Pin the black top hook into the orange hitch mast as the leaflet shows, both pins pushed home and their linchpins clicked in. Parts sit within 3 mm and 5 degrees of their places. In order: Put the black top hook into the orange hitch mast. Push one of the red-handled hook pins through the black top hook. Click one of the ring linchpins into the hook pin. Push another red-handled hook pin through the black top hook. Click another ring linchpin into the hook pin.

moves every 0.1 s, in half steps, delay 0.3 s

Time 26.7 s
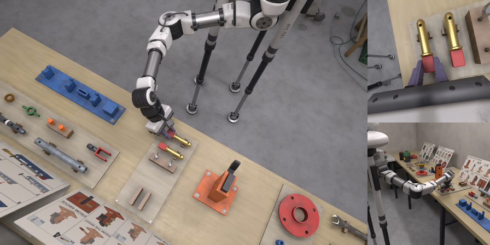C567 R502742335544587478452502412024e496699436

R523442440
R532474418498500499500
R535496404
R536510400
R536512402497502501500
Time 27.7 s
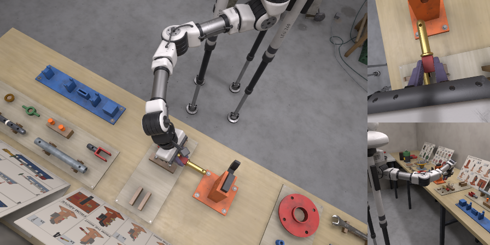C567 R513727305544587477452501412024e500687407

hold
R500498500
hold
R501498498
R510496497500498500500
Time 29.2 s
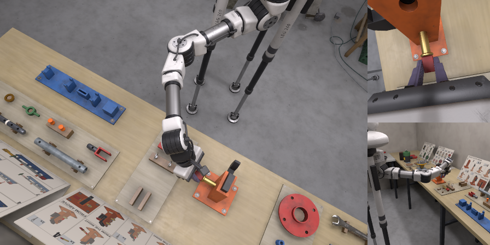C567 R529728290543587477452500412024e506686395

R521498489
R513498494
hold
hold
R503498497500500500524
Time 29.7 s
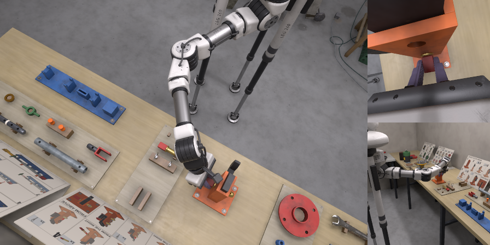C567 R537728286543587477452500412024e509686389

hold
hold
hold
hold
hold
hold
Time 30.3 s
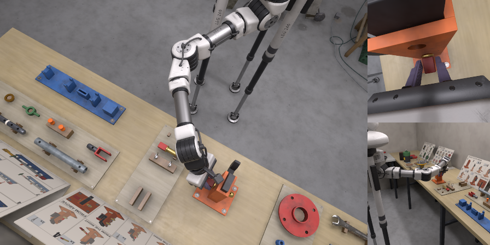C567 R538728285543587477452500412030e509686389

hold
R492484505500500504500
R480468512501502509500
R465462519501504520500
R456468526504504529500
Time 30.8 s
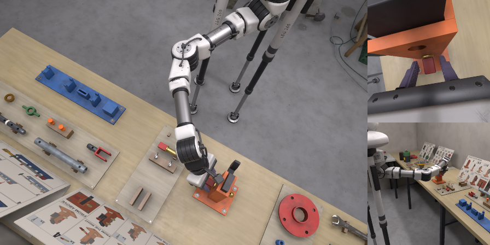C567 R538728285543587477452500412048e509686389

R451478528506506534500
R451486526505506536500
R452494524505506536500
R453498527505506538500
R453502527505508538500e494470515
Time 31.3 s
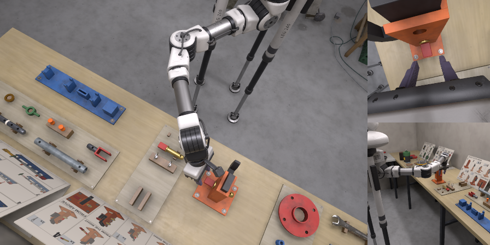C567 R529720290524594478450492414048e506676393

R456506526505506536500e497478507
R456512524505506536500e499476508
R457518522505506536500e500476504
R459520523505506536500
R462520522506506534500
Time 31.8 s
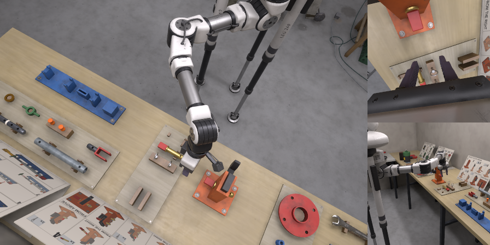C567 R517720297490598481450479416048e504668397

R470518516504506527500
R479512511503504520500
R489506506
hold
hold
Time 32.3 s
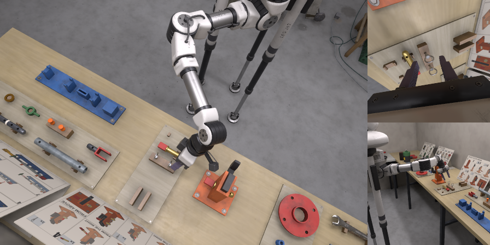C567 R507725303462592486453469417048e505663397

hold
R494514498
R486528497
R484534498
R484532498
R486528497
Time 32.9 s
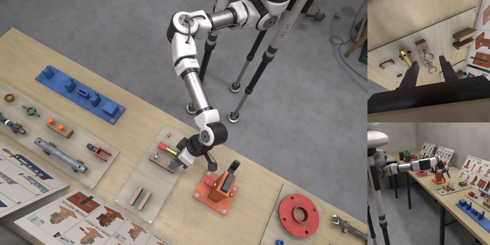C567 R505727304456589488454466418048e505663397

R489524496
R494516498
hold
R500500500
R500498500500500500460
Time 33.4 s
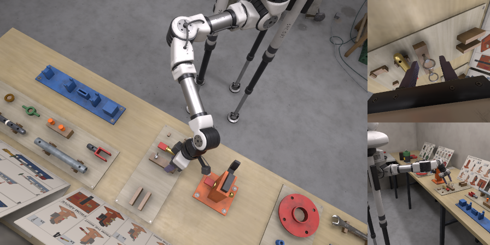C567 R501735303457589488454466418048e505667396

R500500500500500500460
R500500500500500500460
hold
R500500500500500500461
hold
hold
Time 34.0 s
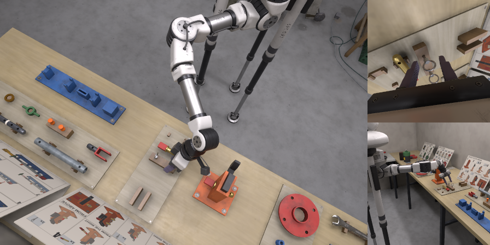C567 R500736303457589488454466418046e505667396

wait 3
R500480500
R500458500
R503438499
R505428498
R513412494
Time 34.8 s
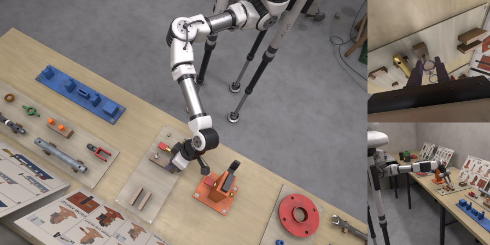C567 R501735303457589488454466418028e505667396

R521398489
R529394486
R537396482e525458480
R550402476
R563410471
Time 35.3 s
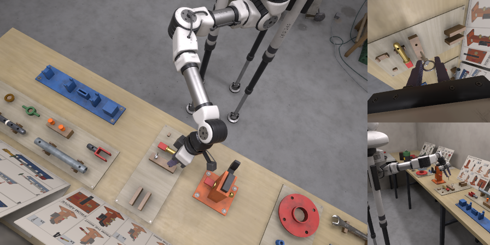C567 R503714301457589487454466418028e507656396

R574420464
R581428463
R584434460
R587438458
R590454455
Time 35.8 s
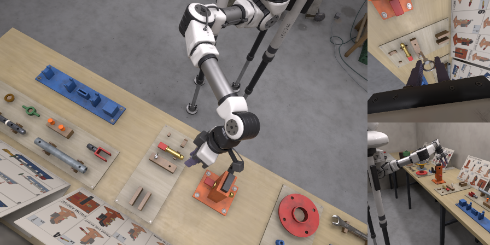C567 R517689295456589488454466418028e516645388

R596468451
R597490448
R593512448
R571552461
R544584476
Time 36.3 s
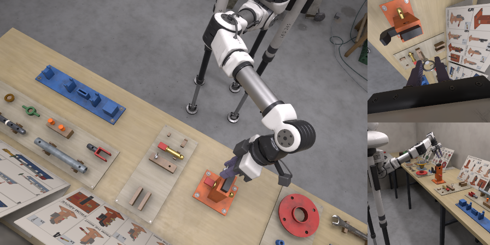C567 R540675283456589488454467418028e534640373

R515602489498500499500
R501602498
R495588502
R492570503
R490552505
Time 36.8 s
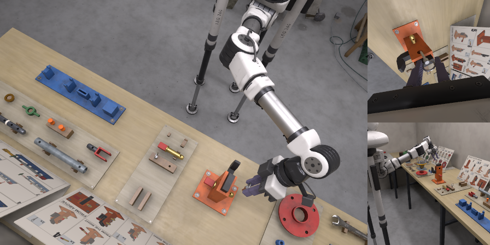C567 R556690275456589488454466418028e544647364

R492542505
R496522505
R499508502
hold
hold
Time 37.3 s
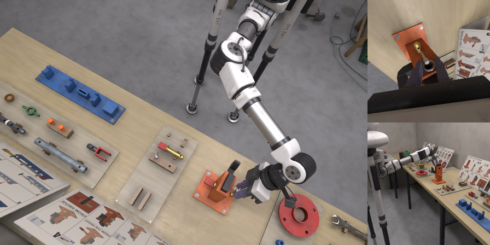C567 R554707276456589487454466418028e539655364

R497506501
R496512500502502501500
R494516500503502499500
R496514499
R498516499
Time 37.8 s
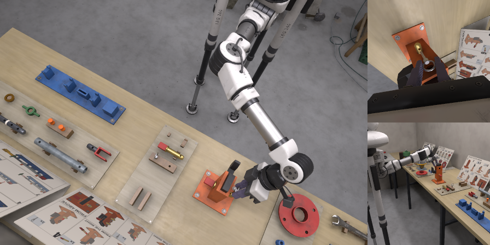C567 R554709276457589487454466418028e539655364

R500516500
R500522500
R500526500
R500532500
R500536500e497522497
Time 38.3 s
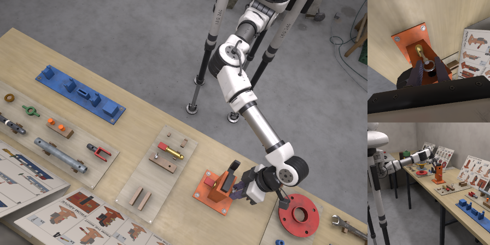C567 R553713276457589489453467418028e538657363

R500532500e497524497
R500526500
R498520499
R498522499
R498522499
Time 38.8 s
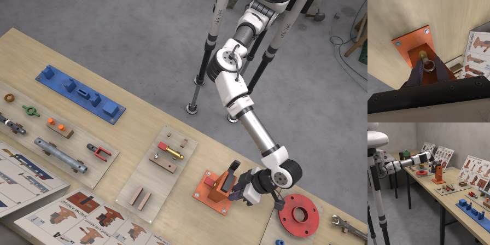C567 R553722276457590489453467418028e538662363

R498520499
R498512499
R500504500
R500496500
R500490500
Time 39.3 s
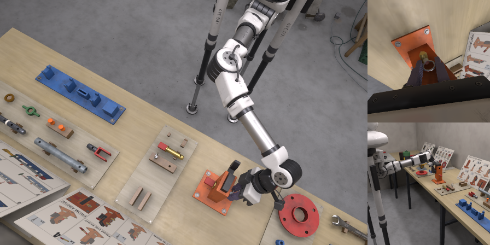C567 R553722276456589488454466418028e538663363

R500488500
hold
hold
R502492501499500502514
hold
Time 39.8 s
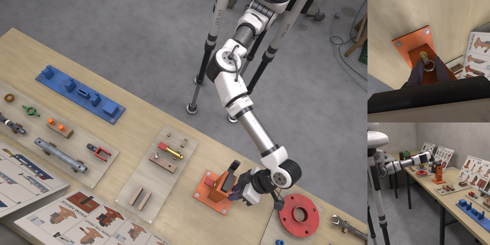C567 R553722276458590489453468418028e537662363

hold
hold
hold
hold
hold
R500500500
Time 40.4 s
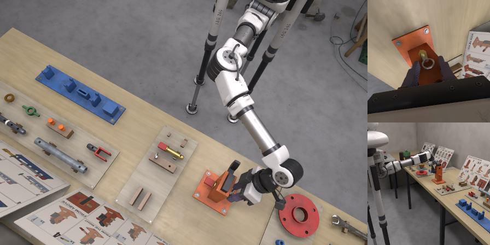C567 R553720276457590489453467418042e538662363

hold
R504490501
R512474502
R516448502
R516422502501500498500
R511402504500500496500
R506396507500500494500
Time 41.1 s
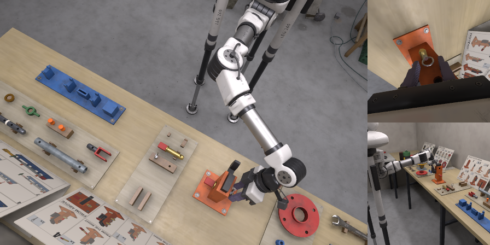C567 R555717276457589489453467418042e538661363

R488406519498498489500
R465428540496496481500
R441454559497496475500
R430478570496496471500
R427498573497496469500
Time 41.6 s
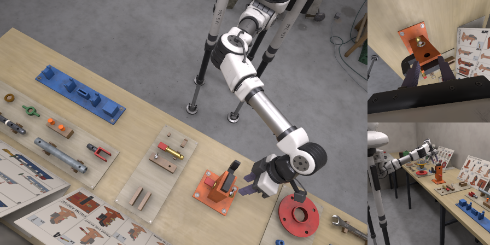C567 R555693279463592487452469418042e539649366

R425512572497494469500
R424528565496494471500
R424542559496496471500e428562581
R425556550497496473500
R428566543499496476500
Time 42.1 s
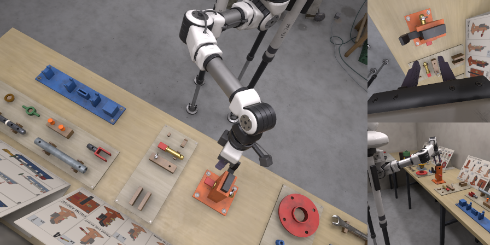C567 R539689295486598483449478417042e515650387

R431572540498496478500
R432572538498496478500
R432572538496496477500
R432572538497496475500
R432572538498496478500
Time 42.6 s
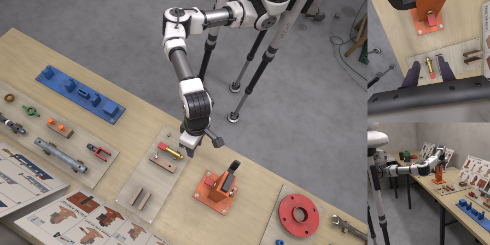C567 R518705309512597480449488415042e500667407

R432572538498496478500
R434570537498496478500
R435566535497498480500
R447556531498498482500
R461540524499498487500
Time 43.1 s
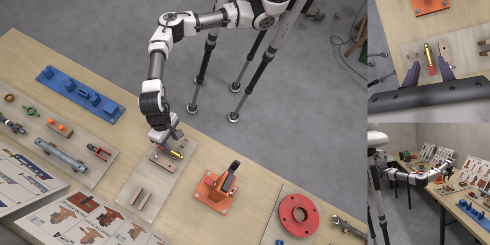C567 R502722318531593478450496413042e496683419

R478524513498498493500
hold
hold
hold
hold
